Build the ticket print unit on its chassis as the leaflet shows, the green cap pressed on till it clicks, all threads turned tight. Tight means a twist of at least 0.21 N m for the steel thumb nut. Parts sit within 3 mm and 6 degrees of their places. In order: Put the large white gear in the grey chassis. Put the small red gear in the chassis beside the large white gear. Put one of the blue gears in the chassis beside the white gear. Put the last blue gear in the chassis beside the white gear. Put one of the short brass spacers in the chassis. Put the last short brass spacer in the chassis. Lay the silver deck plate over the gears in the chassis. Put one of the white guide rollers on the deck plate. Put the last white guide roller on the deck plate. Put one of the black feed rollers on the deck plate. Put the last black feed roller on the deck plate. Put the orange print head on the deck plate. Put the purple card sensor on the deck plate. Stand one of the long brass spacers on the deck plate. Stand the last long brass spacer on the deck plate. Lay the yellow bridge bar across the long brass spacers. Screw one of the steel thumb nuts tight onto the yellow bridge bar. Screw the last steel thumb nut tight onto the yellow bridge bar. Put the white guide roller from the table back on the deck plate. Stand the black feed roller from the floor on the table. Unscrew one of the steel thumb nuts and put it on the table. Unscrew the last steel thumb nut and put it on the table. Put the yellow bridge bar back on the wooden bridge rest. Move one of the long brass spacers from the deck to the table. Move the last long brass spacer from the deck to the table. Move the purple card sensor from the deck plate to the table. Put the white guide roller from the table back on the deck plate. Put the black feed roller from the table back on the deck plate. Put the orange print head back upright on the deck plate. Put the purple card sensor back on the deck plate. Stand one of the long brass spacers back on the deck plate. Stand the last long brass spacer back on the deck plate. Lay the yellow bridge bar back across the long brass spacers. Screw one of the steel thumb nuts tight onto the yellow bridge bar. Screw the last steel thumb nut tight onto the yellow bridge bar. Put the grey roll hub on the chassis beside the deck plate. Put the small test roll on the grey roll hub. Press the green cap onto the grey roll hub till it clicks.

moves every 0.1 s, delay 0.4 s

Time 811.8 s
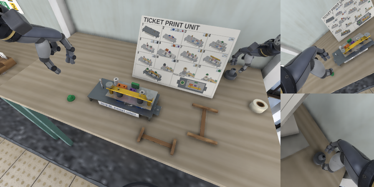C550 R622612388500600500490500599043t515518624i524576625m506576625r490541566l479539559e621552283 L440564333500600500466500406036t515479624i524428625m506428625r490460566l479461560e365540265 E500550

L467492499500481501500
L460493500500484500500
L456495499500487500500
L464502499500492500500
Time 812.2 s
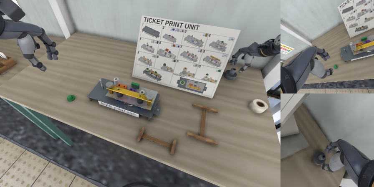C550 R622612388500600500490500599043t515518624i524576625m506576625r490541566l479539559e621552283 L429561333501600500494500400036t515479624i524428625m506428625r490460566l479461560e364540260 E500550

L477508499
L490508499
hold
hold
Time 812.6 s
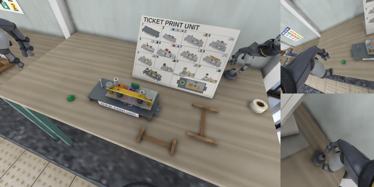C550 R622612388500600500490500599043t515518624i524576625m506576625r490541566l479539559e620552283 L413558334500600500517500401036t515479624i524428625m506428625r490460566l479461560e362542254 E500550

hold
hold
hold
hold
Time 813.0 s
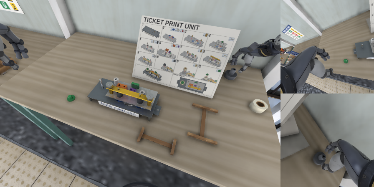C550 R622612388500600500490500599043t515518624i524576625m506576625r490541566l479539559e621552283 L409560334500600500517500402036t515479624i524428625m506428625r490460566l479461560e361544251 E500550

R497499497
hold
L498501499
R498499498
hold
R497503499t500505500i500495500m500495500
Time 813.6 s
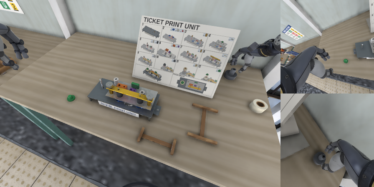C550 R622612388500600500490500599043t515518624i524576625m506576625r490541566l479539559e621552283 L409560334500600500517500402036t515479624i524428625m506428625r490460566l479461560e361544251 E500550

R496509501
R496514502t500505500i500495500m500495500
R497515500t500504500i500495500m500495500
R498511497t500504500i500495500m500495500
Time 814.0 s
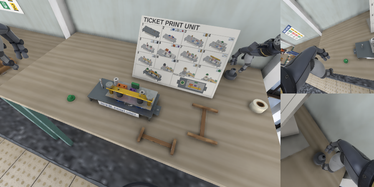C550 R622612388500600500490500599043t515518624i524576625m506575625r490541566l479539559e621552283 L409560334500600500517500402036t515479624i524428625m506428625r490460566l479461560e361544251 E500550

R498504497t500504500i500495500m500495500
Rt500504500i500495500m500495500
Rt500504500i500495500m500495500
R497500497t500505500i500495500m500495500
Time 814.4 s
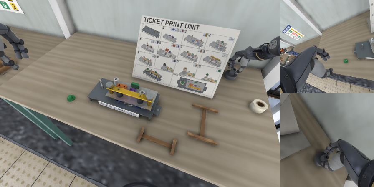C550 R621618389500600500490500599030t515524624i524568625m506568625r490541566l479539559e619555285 L409560334500600500517500402036t515479624i524428625m506428625r490460566l479461560e361544251 E500550

Rt500505500i500495500m500495500
Rt500502500i500499500m500499500
Rt501509497i499496498m500496498r500500499
Rt502517494i498493497m499493496r500500497l500500498
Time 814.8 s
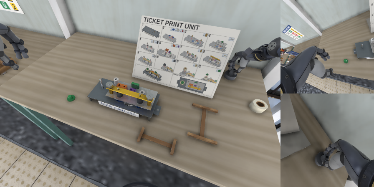C550 R621618390500600500490500599020t515528624i524563625m506563625r490541566l479539559e619555285 L409560334500600500517500402036t515479624i524428625m506428625r490460566l479461560e361544251 E500550

Rt502521493i498491497m499491496l501500497
Rt502519494r500500497
Rt502519494i499490497m500491496r500500497l501501497
R498497498
R498489498r500500497l500500498
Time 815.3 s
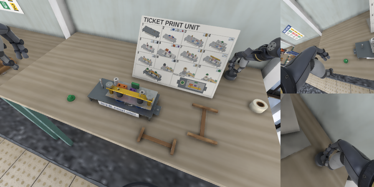C550 R621619389500600500490500599016t515530624i524561625m506561625r490541564l479539559e619555285 L409560334500600500517500402036t515479624i524428625m506428625r490460566l479461560e361544251 E500550

R497477498l500500498
R498462497r500501497l500500498e497487505
R498450497e496483504
R498443497l500501499e494481507
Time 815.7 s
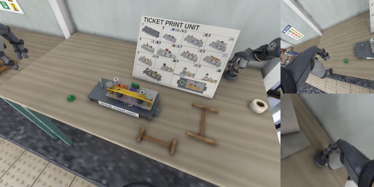C550 R621618389500600500490500599015t515530624i524560625m506560625r490540561l479540555e619555285 L409560334500600500517500402036t515479624i524428625m506428625r490460566l479461560e361544251 E500550

R497443497r499501499l500501499e492481508
R497443497500500500500e491483508
R496444494e491481509
R490449484500499500500r500501499l500501499
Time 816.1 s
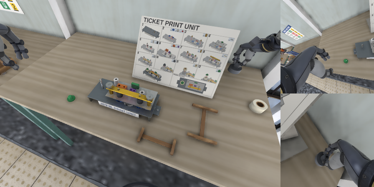C550 R621605389500600500490500599015t515530624i525560625m506560625r490541558l479540553e620550284 L409561334500600500517500402036t515479624i524428625m506428625r490460566l479461560e361544251 E500550

R483456473500498500500
R476474461500497500500
R471492454500496500500
R467502453500495500500
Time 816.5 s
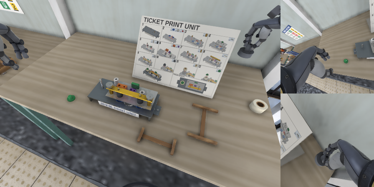C550 R621583389500600500490500599015t515530624i525560625m506560625r490542557l478541552e619540284 L409560334500600500517500402036t515479624i524428625m506428625r490460566l479461560e361544251 E500550

R463505455499494500500
R458505459499493500500e509505480
R453506463499492501500e506502485
R450506468499492501500
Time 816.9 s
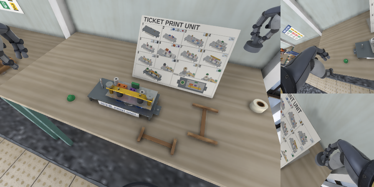C550 R612568375500600501486499599015t515530624i525560625m506560625r490543556l478541551e627537272 L409560334500600500517500402036t515479624i524428625m506428625r490460566l479461560e361544251 E500550

R448507472499492500500
R446507477499492500500
R444507481500493501500
R443506486500493501500
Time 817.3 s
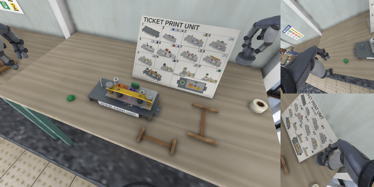C550 R596570357500600501476499597015t515530624i525560625m506560625r490543556l478541551e631540260 L409560334500600500517500402036t515479624i524428625m506428625r490460566l479461560e361544251 E500550

R442506489499492500500e488491526
R442506493500492500500e484488530
R442506496500493500500e481490533
R442506499500493501500e477490535
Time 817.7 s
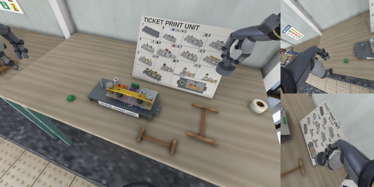C550 R573572347500600501466499594015t515530624i525560625m506560625r490543556l478541551e631540262 L409560334500600500517500402036t515479624i524428625m506428625r490460566l479461560e361544251 E500550

R442506501500492501500
R442505504500492500500
R443506506500493500500
R443506508500493500500e465496534
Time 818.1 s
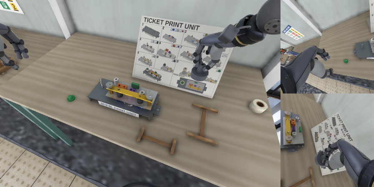C550 R550575344500600500456500590015t515530624i525560625m506560625r490543556l478541551e624535275 L409560334500600500517500402036t515479624i524428625m506428625r490460566l479461560e361544251 E500550

R443506509500493500500e463496531
R443505510501493501500i497490496e461500529
R444505510501493501500e460505527
R444505510501493500500e457506525
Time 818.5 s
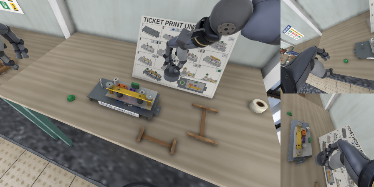C550 R525577346500600500446500584015t515530624i525560625m506560625r490543556l478541551e610530291 L409560334500600500517500402036t515479624i524428625m506428625r490460566l479461560e361544251 E500550

R444506510500493500500e456507522
R443506510500493501500e454508519
R444506510501494501500e455509515
R445507510501496500500e454511512
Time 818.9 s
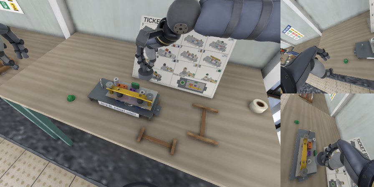C550 R501579351500600500437500578015t515530624i523560625m506560625r490543556l478541551e592528304 L410560334500600500517500402036t515479624i524428625m506428625r490460566l479461560e361544251 E500550

R446509510501497500500e452514510
R453513509e458516507
R463517507e468516504
R478519504e482516503
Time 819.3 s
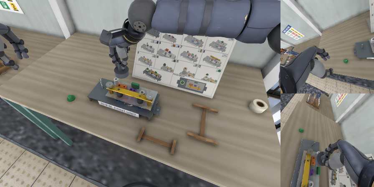C550 R478582356500600500430500571015t515530624i523560625m506560625r490543556l478541551e570529313 L410560334500600500517500402036t515479624i524428625m506428625r490460566l479461560e361544251 E500550

R489519501e494513502 L499501498
R496512500
R498504499
Rt501519494 L498500498
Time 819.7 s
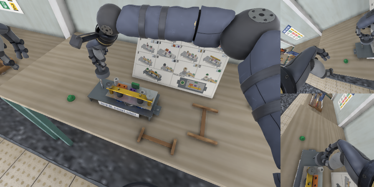C550 R459586359500600500428501569015t515530624i523560625m506560625r490543556l478541551e550534315 L410560334500600500517500402036t515479624i524428625m506428625r490460566l479461560e361544251 E500550

R499500498500499500500
L498501498500499500500
hold
hold
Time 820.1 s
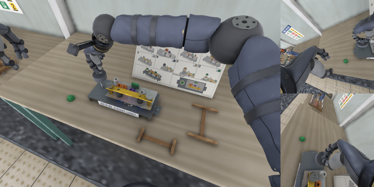C550 R455592360500600500428500569015t515530624i523560625m506560625r490543556l478541551e547537316 L410560334500600500517500402036t515479624i524428625m506428625r490460566l479461560e361544251 E500550

L498501499
hold
R499501498
hold
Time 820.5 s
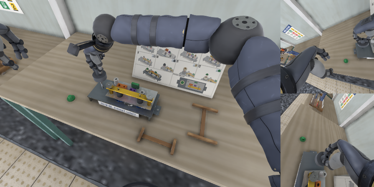C550 R455592360500600500427500569015t514530624i523560625m506560625r490543556l478541551e547537316 L409560333500600500518500402036t515479624i524428625m506428625r490460566l479461560e361544251 E500550

R500502499
hold
hold
hold
R497503498501501500500
